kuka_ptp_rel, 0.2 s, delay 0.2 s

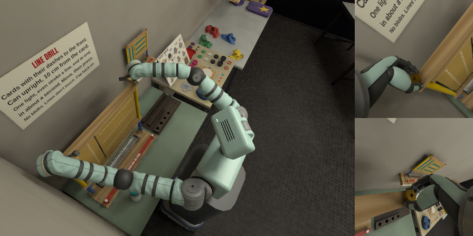R joints 123 27 -119 48 136 -97 112, 616 -128 622, -1 0 -100, 70 -72 0, 23, tips 13 22 104, 21 58 106, 5 56 105. L joints 75 32 34 60 58 -138 25, 586 432 622, 0 0 -100, -99 11 0, 23, tips 13 -22 104, 20 -56 105, 5 -59 105. Torso joints 449. Base. Camera 65 466 1481, 21 -51 -84, -85 -52 10

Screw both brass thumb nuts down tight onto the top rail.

R: PTP_REL {A1 -4.73, A2 7.29, A3 8.77, A4 4.41, A5 -3.31, A6 10.91, A7 -28.68}
R: GRIP(32.8)
R: SET_thumb({thumb_x -0.4, thumb_y -5.3, thumb_z 0.0})
R: SET_index({index_x -0.1, index_y 4.3, index_z -0.1})
R: SET_middle({middle_x 0.0, middle_y 3.5, middle_z 0.0})
L: PTP_REL {A1 1.27, A2 -2.65, A3 -3.52, A4 -1.33, A5 -15.23, A6 -0.17, A7 20.52}
L: GRIP(32.6)
L: SET_thumb({thumb_x -0.5, thumb_y 4.5, thumb_z -0.1})
L: SET_index({index_x 0.9, index_y -4.8, index_z 0.0})
L: SET_middle({middle_x 0.1, middle_y -4.1, middle_z -0.3})
